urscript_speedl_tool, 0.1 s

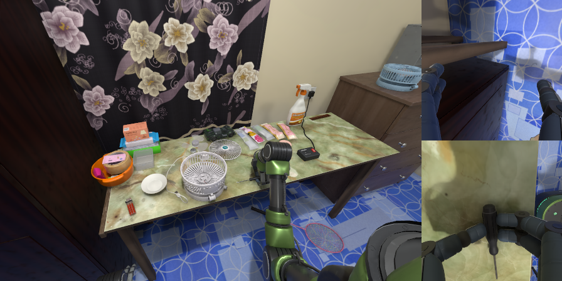R 215 635 543, 0 100 0, 25 0 -97, 11, tips 0 -14 127, 12 13 130, -12 13 130. L -318 915 214, -14 87 48, 23 50 -83, 126, tips 0 75 145, 12 -74 147, -12 -74 147. Camera 1354, 0 61 80, 100 0 0

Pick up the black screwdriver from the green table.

speedl(in_tool([0.000, -0.001, -0.012, 0.00, 0.00, 0.00]), a=5) # right
rq_move(255) # right
set_thumb([0.000, 0.000, 0.000]) # right
set_index([0.000, 0.000, 0.000]) # right
set_middle([0.000, 0.000, 0.000]) # right
speedl(in_tool([0.000, 0.000, 0.000, 0.00, 0.00, 0.00]), a=5) # left
rq_move(0) # left
set_thumb([0.000, 0.000, 0.000]) # left
set_index([0.000, 0.000, 0.000]) # left
set_middle([0.000, 0.000, 0.000]) # left
